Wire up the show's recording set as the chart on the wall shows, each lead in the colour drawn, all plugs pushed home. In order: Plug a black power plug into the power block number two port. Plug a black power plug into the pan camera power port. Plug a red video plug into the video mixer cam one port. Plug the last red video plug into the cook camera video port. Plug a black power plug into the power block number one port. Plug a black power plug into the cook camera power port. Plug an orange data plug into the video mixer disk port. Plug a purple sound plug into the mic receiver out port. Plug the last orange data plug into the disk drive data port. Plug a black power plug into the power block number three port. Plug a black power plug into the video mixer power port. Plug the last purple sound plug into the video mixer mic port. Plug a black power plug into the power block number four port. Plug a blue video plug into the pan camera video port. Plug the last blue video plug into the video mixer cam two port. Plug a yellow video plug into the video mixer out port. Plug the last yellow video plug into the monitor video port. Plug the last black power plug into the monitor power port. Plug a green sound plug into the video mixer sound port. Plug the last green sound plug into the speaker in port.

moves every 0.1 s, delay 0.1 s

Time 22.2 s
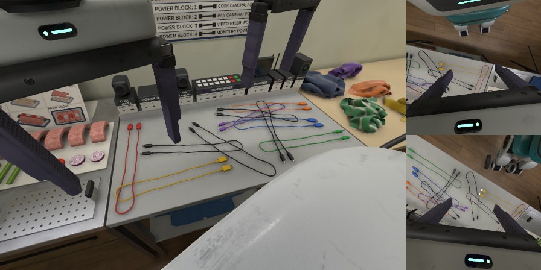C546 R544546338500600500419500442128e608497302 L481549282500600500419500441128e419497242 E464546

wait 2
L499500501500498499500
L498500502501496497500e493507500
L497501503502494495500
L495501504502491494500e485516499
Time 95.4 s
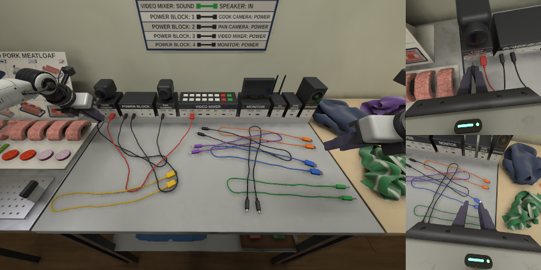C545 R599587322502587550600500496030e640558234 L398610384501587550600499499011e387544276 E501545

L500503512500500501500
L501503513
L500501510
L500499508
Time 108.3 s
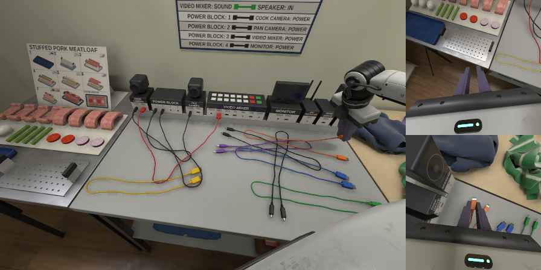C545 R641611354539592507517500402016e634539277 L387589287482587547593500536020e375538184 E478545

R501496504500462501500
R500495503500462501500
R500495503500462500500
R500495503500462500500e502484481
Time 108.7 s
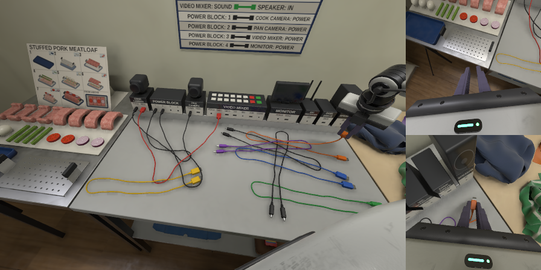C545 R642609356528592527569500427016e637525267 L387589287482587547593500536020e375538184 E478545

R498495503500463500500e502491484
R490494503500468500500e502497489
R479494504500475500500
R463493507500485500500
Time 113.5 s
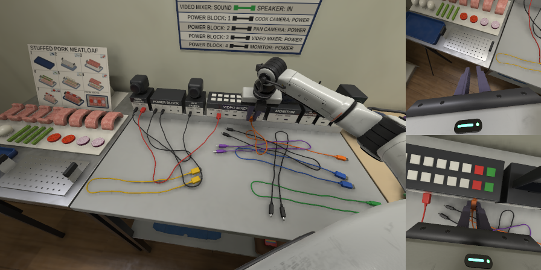C545 R560613385506593536599499486016e606563306 L387589287482586547593500536020e375538185 E478545

R501501506
R500501501
R500501500
R500500500
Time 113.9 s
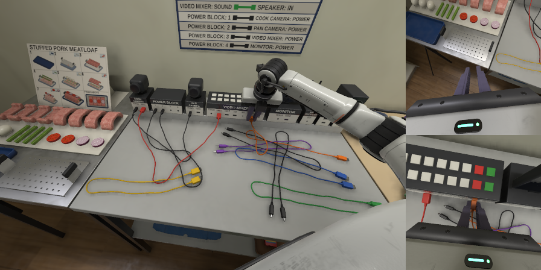C545 R560613384506592538599500486016e607563305 L387589287482587547593500536020e375538184 E478545

hold
hold
R500500500500500500510
R500500500500500500509
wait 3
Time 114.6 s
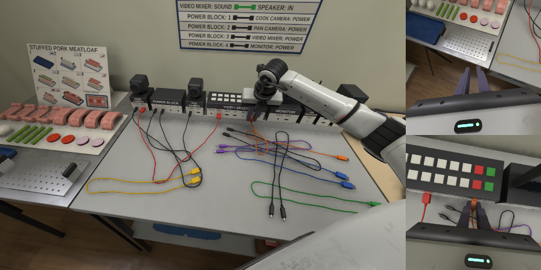C545 R560613384506592538599500486024e607563305 L387589287482587547593500536020e375538184 E478545

hold
R500498498
R499493494
R498485489
R497478483500499500500
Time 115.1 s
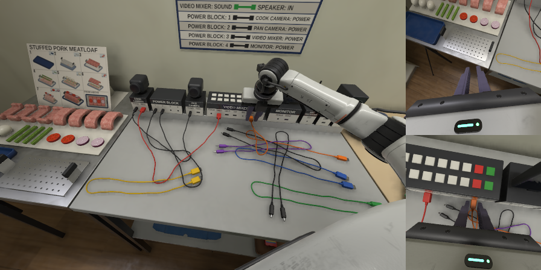C545 R560611383506592538599500486025e608563304 L387589287482587547593500536020e375538184 E478545

R495478482500493500495
R492485485500483500500
R489492488499474500500
R486497489499468500500
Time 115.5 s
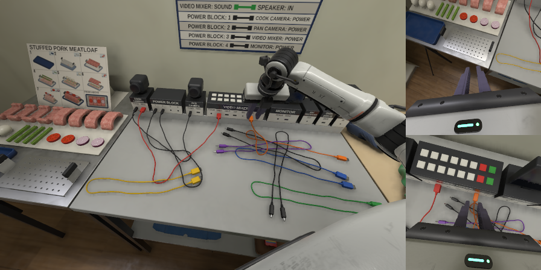C545 R557603376501592539600500499025e612559302 L387589287482587547593500536020e375538184 E478545

R485499489500465500500
R485500489500464501500
R485499489499464501500
R485499489500464500500
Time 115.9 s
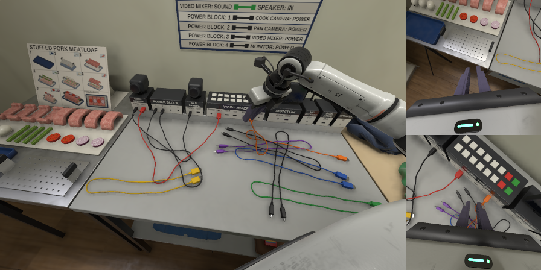C545 R551602371482592534588500548020e617557298 L387589287482587547593500536020e375538184 E478545

R486499489500463500500
R486500488500463500500
R486500487500464500500
R487501487500465500500
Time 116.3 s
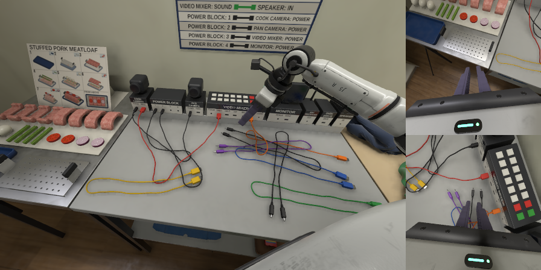C545 R544602366466592519549500587020e616557299 L387589287482587547593500536020e375538184 E478545

R485505487500471500500
R480512486500480500500
R480516487500489500500
R484514491
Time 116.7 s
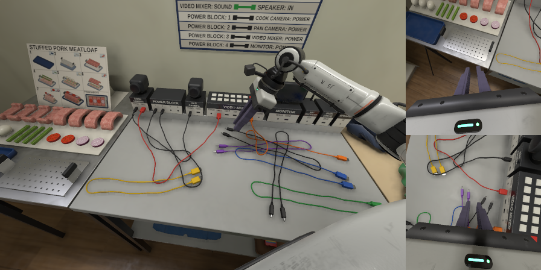C545 R537604360461592503508500600020e611560303 L387589287482587547593500536020e375538184 E478545

R490510495
hold
R499501499
hold
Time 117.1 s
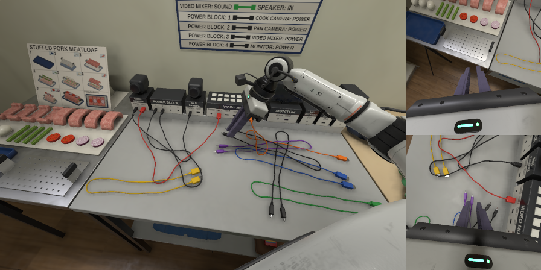C545 R532609358461592502505500600020e609562303 L387589287482587547593500536020e375538184 E478545

hold
hold
R491502499500499500500
R483505498
R487514499
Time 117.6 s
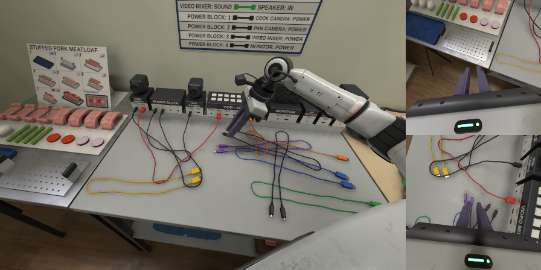C545 R532609358461592502505500600020e609562304 L387589287482587547593500536020e375538184 E478545

R496524500
R500529500
R500528500
R500523500
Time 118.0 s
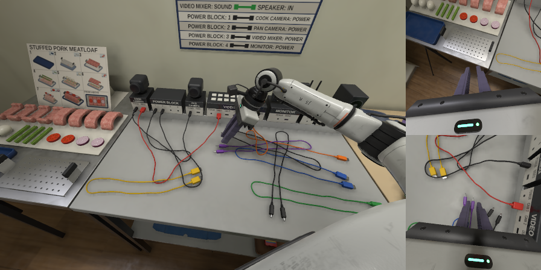C545 R527618357461592501504500600020e606566304 L387589287482587547593500536020e375538184 E478545

R500518500
R500511500
hold
hold
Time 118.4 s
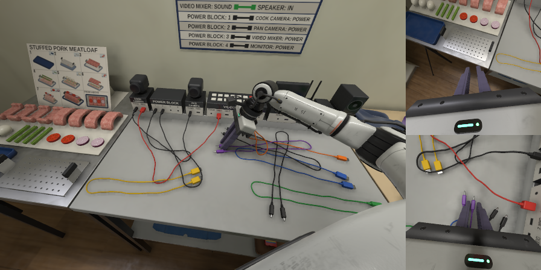C545 R527626357461592502504500600020e606568303 L387589287482587547593500536020e375538184 E478545

R500499500500500500480
hold
hold
hold
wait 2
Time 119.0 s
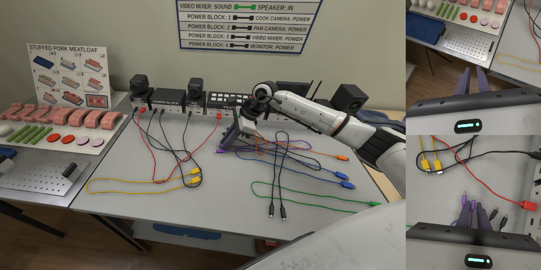C545 R527626357461592502504500600020e606568303 L387589287482587547593500536020e375538184 E478545

hold
hold
hold
hold
R502493500
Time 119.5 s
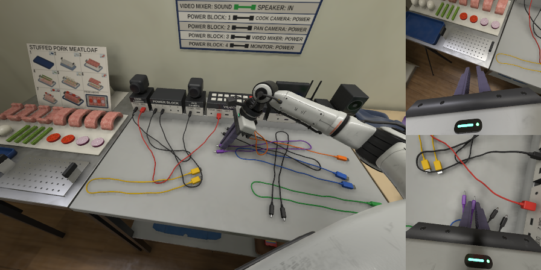C545 R527626357461592502504500600011e606568303 L387589287482587547593500536020e375538184 E478545

R505484500
R507474501500502500500
R508470502499507500500
R505475505499518500500
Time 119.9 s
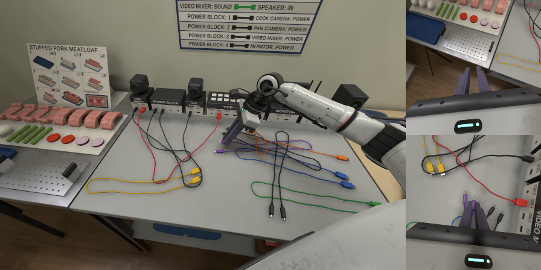C545 R530618358461592503507500600011e608566303 L387589287482587547593500536020e375538184 E478545

R501485507500528500500
R499491509500534500500
R499494510500537500500
R499495510500538500500
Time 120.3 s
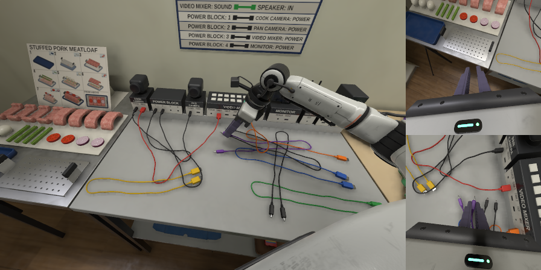C545 R530611361466592518548500587011e611563302 L387589287482587547593500536020e375538184 E478545

R499495509500539500500
R500495509500539500500
R500495509500538500500
R501495508500538500500
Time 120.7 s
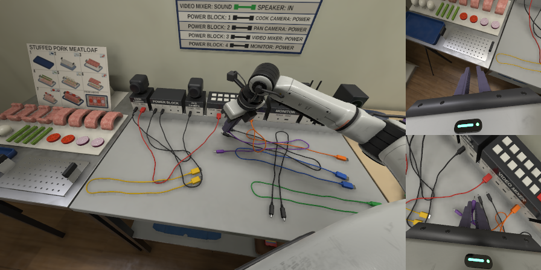C545 R530609365482592534589500546011e607565304 L387589287482587547593500536020e375538184 E478545

R503494507500538499500
R510494505500533499500
R520494503500526500500
R537494500500515500500
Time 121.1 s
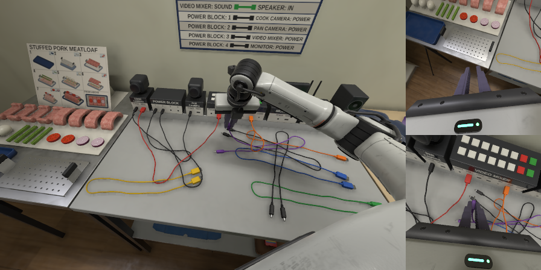C545 R534607367502592539600500496011e597567309 L387589287482587547593500536020e376538184 E478545

R552493499500506500500
R559495498
R560498497
R560499497
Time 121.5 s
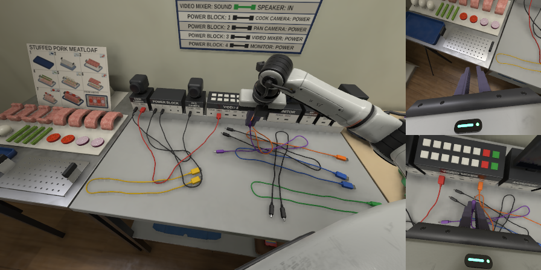C545 R556604367505592539599500486011e610562302 L387589287482587547593500536020e375538184 E478545

R561499498
R560499498
R560500498
R560499498
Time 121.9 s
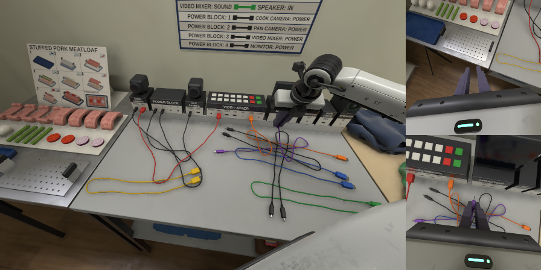C545 R583604366505592538599500487011e628550286 L387589287482587547593500536020e375538184 E478545

R560499498
R558501498
R553503500
R539510506
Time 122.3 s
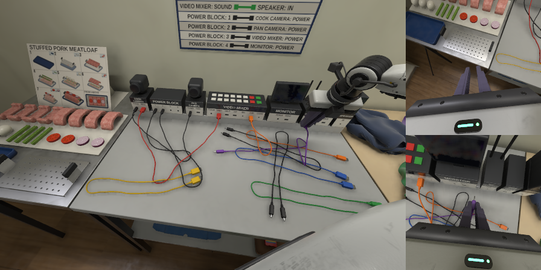C545 R609604365505592538599500487011e636531272 L387589287482587547593500536020e375538184 E478545

R522517511
R510518511500501499500
R503514509
R500507505
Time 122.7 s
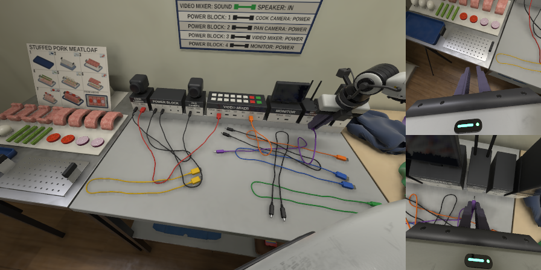C545 R617611368505592538599500486011e636531272 L387589287482587547593500536020e375538184 E478545

hold
hold
hold
hold
R501501506
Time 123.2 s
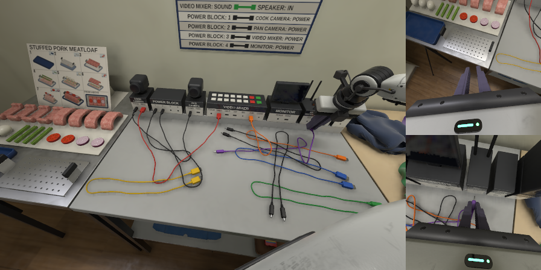C545 R617612369506592538599500486011e636533273 L387589287482587547593500536020e375538184 E478545

R502502511
R501502512
R501501509
R501500508501500500500
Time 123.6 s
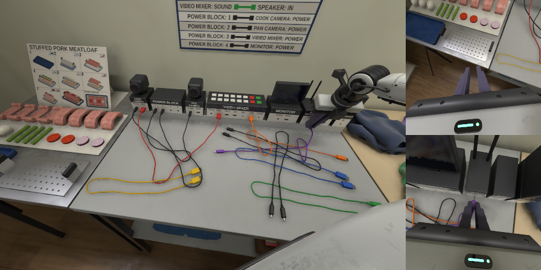C545 R618613373505592538599500486011e635537276 L387589287482587547593500536020e375538184 E478545

R501500509
R501500511
R501500511
hold
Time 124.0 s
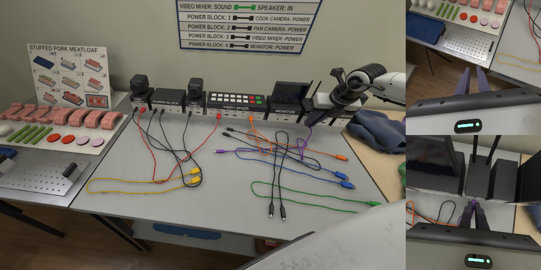C545 R618612375505593537599500486011e634540278 L387589287482587547593500536020e375538185 E478545

hold
hold
hold
hold
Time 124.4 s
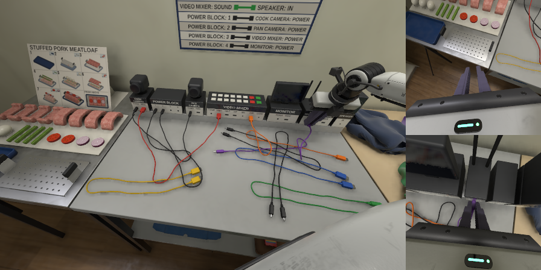C545 R618612376506593537599500486011e634541279 L387589287482587547593500536020e375538185 E478545

R501500509
R501500512
R502500512
R502500511
R501500507
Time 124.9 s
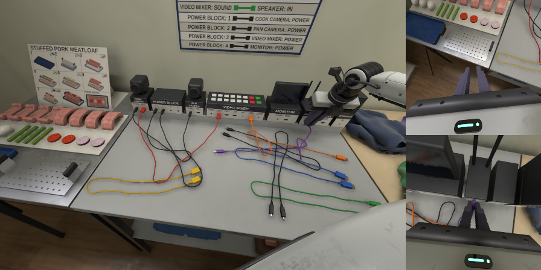C545 R619612377505593536599500486011e633543281 L387589287482586547593500536020e376538185 E478545

R501500503
R500500502
hold
hold
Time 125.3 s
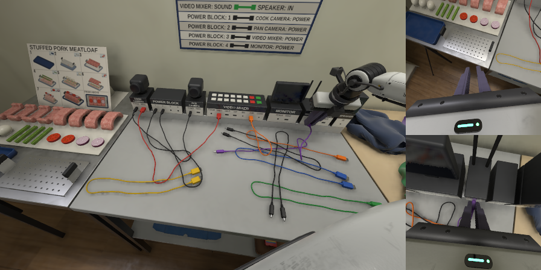C545 R619612376505592538599500486011e634540278 L387589287482587547593500536020e375538184 E478545

R500500502501499500510
R500500501501499500507
R500501500
hold
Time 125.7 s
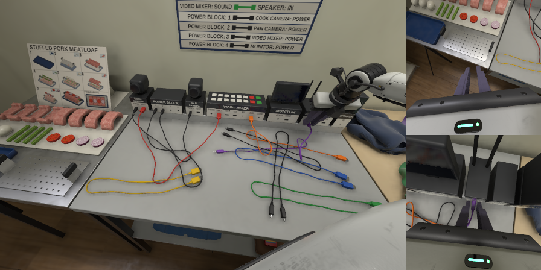C545 R618612376505592539599500487021e634540278 L387589287482587547593500536020e375538184 E478545

R500500499
hold
hold
R500501500500500500482
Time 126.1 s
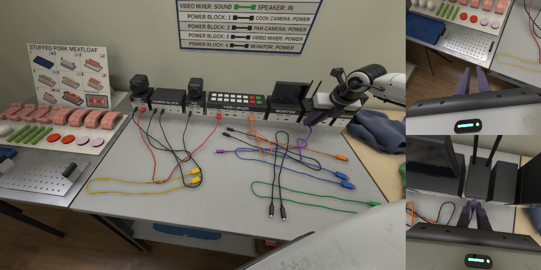C545 R618613376505592539599500487018e634540278 L387589287482587547593500536020e375538184 E478545

hold
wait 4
R500501503
R501501507
R501501510
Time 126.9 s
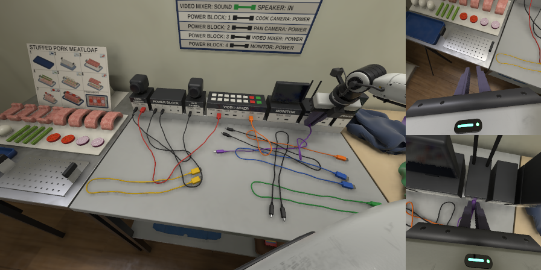C545 R618613376505592539599500487011e634540278 L387589287482587547593500536020e375538184 E478545

R502501513
R502501514
R502501513
R501501507
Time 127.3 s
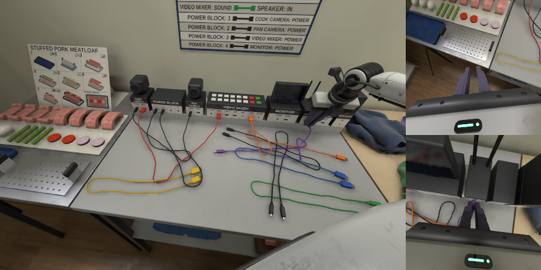C545 R619613377505593536599500487011e633543281 L387589287482586547593500536020e376538185 E478545

R500501502
R500501501
hold
hold
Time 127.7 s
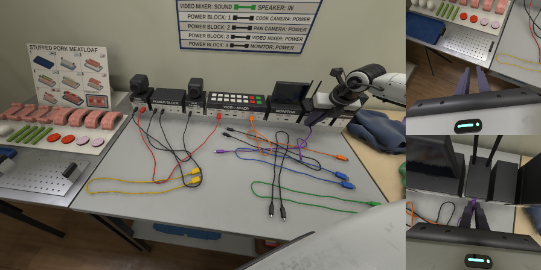C545 R619613376506592538599500486011e634540278 L387589287482587547593500536020e375538184 E478545

R499500501500500500510
R500500501500500500509
hold
hold
R500499500
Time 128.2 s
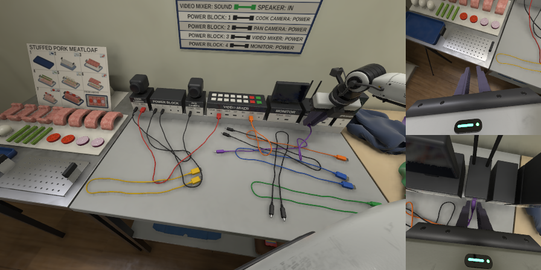C545 R619613376506592538599500486021e634540278 L387589287482587547593500536020e375538184 E478545

R499494496
R499488491
R498481485500501500500
R499478482500505501507
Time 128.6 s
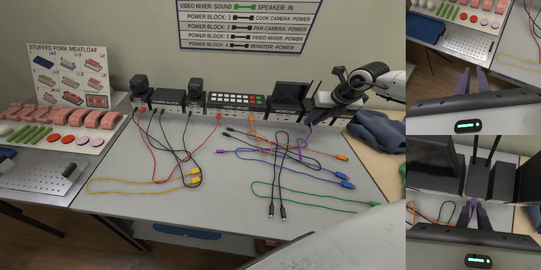C545 R618610374506592539599500486020e635537276 L387589287482587547593500536020e375538184 E478545

R502482483501513500500
R504489485501522500500
R507495487501530500500
R509498489502535499500
